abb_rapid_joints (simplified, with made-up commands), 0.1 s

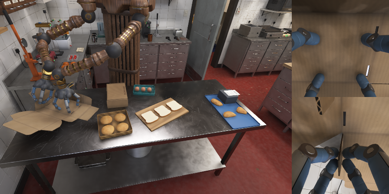R joints 59 68 -106 102 33 -68 18, 767 -332 948, 52 -14 -84, 68 66 31, 16, tips 0 -18 178, 18 1 177, 1 18 178, -17 0 178. L joints -1 76 -106 63 84 -69 18, 704 -143 901, 1 0 -100, -66 75 -1, 109, tips 0 65 178, 65 0 179, 0 -64 179, -65 -1 179. Torso joints 476. Base. Camera 1481 674 1723, -78 -19 -59, -27 96 4
T_ROB_R: MoveAbsJ [58.9,67.8,-106.0,102.4,33.1,-67.9,17.9], v10, fine, tool0;
T_ROB_R: g_MoveTo 15.9;
T_ROB_R: Set_thumb [0.0,-17.7,177.8];
T_ROB_R: Set_index [17.7,1.3,177.1];
T_ROB_R: Set_middle [0.7,17.8,177.9];
T_ROB_R: Set_ring [-16.5,-0.5,177.5];
T_ROB_L: MoveAbsJ [-0.8,76.0,-106.4,62.6,84.1,-68.9,17.7], v10, fine, tool0;
T_ROB_L: g_MoveTo 109.4;
T_ROB_L: Set_thumb [0.0,64.8,178.4];
T_ROB_L: Set_index [65.1,0.4,178.6];
T_ROB_L: Set_middle [0.3,-64.3,179.2];
T_ROB_L: Set_ring [-64.7,-0.6,179.1];
Set_torso [476.3];
Set_base [0.0,0.0,0.0];

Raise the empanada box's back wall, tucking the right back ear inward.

T_ROB_R: MoveAbsJ [58.7,67.9,-105.9,102.1,33.4,-67.9,17.7], v20, fine, tool0;
T_ROB_R: g_MoveTo 27.5;
T_ROB_R: Set_thumb [0.0,-24.2,178.6];
T_ROB_R: Set_index [23.4,0.2,178.8];
T_ROB_R: Set_middle [0.2,23.5,178.3];
T_ROB_R: Set_ring [-24.5,0.5,178.5];
T_ROB_L: MoveAbsJ [-1.7,74.6,-106.7,60.2,84.1,-68.1,16.8], v100, fine, tool0;
T_ROB_L: Set_thumb [0.0,64.8,178.3];
T_ROB_L: Set_index [61.2,-6.9,179.9];
T_ROB_L: Set_middle [-1.6,-64.3,179.1];
T_ROB_L: Set_ring [-66.7,-5.6,181.0];
Set_torso [474.7];
Set_base [0.1,0.0,0.0];
